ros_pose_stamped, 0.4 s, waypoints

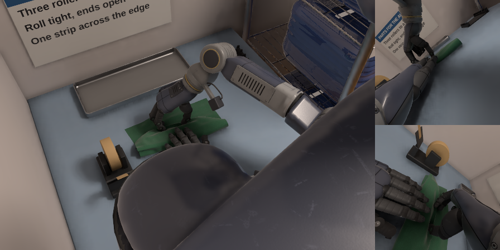R 538 44 866, 7 1 -100, 25 97 3, 43, tips 15 18 124, 24 76 125, 6 76 125, -10 40 66, -21 39 59. L 418 36 810, 44 0 -90, -90 0 -44, 29, tips 55 -104 74, 27 -144 96, 4 -153 102, -18 -145 97, -40 -123 85. Base. Camera -54 265 1643, 57 -25 -78, -44 -90 -3
right_pose: {position: {x: 0.5376, y: 0.0442, z: 0.8663}, orientation: {x: 0.127, y: 0.991, z: 0.009, w: 0.036}}
right_gripper: {position: 0.0428}
right_thumb: {thumb_x: 0.0152, thumb_y: 0.0178, thumb_z: 0.1244}
right_index: {index_x: 0.0238, index_y: 0.0756, index_z: 0.1253}
right_middle: {middle_x: 0.0062, middle_y: 0.0757, middle_z: 0.1251}
right_ring: {ring_x: -0.0098, ring_y: 0.0401, ring_z: 0.0665}
right_little: {little_x: -0.0214, little_y: 0.0388, little_z: 0.0595}
left_pose: {position: {x: 0.4179, y: 0.0363, z: 0.8096}, orientation: {x: -0.688, y: 0.689, z: -0.162, w: 0.161}}
left_gripper: {position: 0.0294}
left_thumb: {thumb_x: 0.0553, thumb_y: -0.1041, thumb_z: 0.0744}
left_index: {index_x: 0.0267, index_y: -0.1436, index_z: 0.0964}
left_middle: {middle_x: 0.0042, middle_y: -0.1533, middle_z: 0.1020}
left_ring: {ring_x: -0.0177, ring_y: -0.1451, ring_z: 0.0971}
left_little: {little_x: -0.0401, little_y: -0.1230, little_z: 0.0848}
base: {forward: 0.0000, left: 0.0000, turn_left: 0.000}

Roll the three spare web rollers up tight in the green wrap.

right_pose: {position: {x: 0.5390, y: 0.0431, z: 0.8683}, orientation: {x: 0.128, y: 0.991, z: 0.013, w: 0.024}}
right_gripper: {position: 0.0427}
right_thumb: {thumb_x: 0.0150, thumb_y: 0.0182, thumb_z: 0.1244}
right_index: {index_x: 0.0237, index_y: 0.0758, index_z: 0.1253}
right_middle: {middle_x: 0.0063, middle_y: 0.0755, middle_z: 0.1251}
right_ring: {ring_x: -0.0098, ring_y: 0.0402, ring_z: 0.0666}
right_little: {little_x: -0.0215, little_y: 0.0394, little_z: 0.0593}
left_pose: {position: {x: 0.4261, y: 0.0359, z: 0.8087}, orientation: {x: -0.688, y: 0.689, z: -0.161, w: 0.160}}
left_gripper: {position: 0.0289}
left_thumb: {thumb_x: 0.0552, thumb_y: -0.1042, thumb_z: 0.0743}
left_index: {index_x: 0.0266, index_y: -0.1431, index_z: 0.0970}
left_middle: {middle_x: 0.0046, middle_y: -0.1525, middle_z: 0.1028}
left_ring: {ring_x: -0.0178, ring_y: -0.1448, ring_z: 0.0974}
left_little: {little_x: -0.0400, little_y: -0.1223, little_z: 0.0857}
base: {forward: -0.0002, left: -0.0001, turn_left: 0.000}
